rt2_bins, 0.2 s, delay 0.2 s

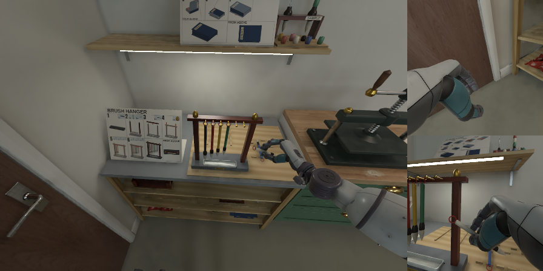R 595 -307 976, 54 54 -65, 82 -14 56, 7, tips 21 43 153, 30 71 154, 5 70 155. L 216 324 365, 25 1 -97, -25 -97 -7, 40, tips 21 -27 153, 30 -88 154, 6 -88 155. Base. Camera 130 -3 1538, 72 -2 -70, -3 -100 0

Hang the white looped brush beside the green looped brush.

0 117 151 136 156 121 97 255 128 128 128 128 128 128 128 128 128 128 128 128 128 128 128 169 128 128 128 128 128 128 128 128 128 128 128 128
